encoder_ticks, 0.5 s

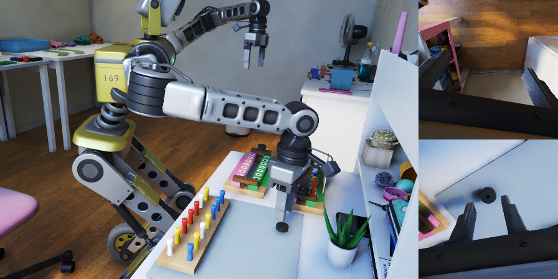R joints 103 81 -112 88 -87 82 -139, 399 -503 57, 0 0 -100, -58 -82 0, 39. L joints 125 46 -102 100 116 -99 17, 416 209 272, 0 0 -100, 58 81 0, 110. Torso joints 227. Base. Camera 199 -1128 448, 4 94 -35, 100 -2 5
3224,2972,776,3046,1053,2975,468,39,3476,2574,884,3181,3372,916,2245,110,227,0,0,2048

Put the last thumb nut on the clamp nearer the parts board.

3233,2959,710,3037,1063,2919,466,39,3475,2574,884,3182,3371,917,2245,110,228,0,0,2048
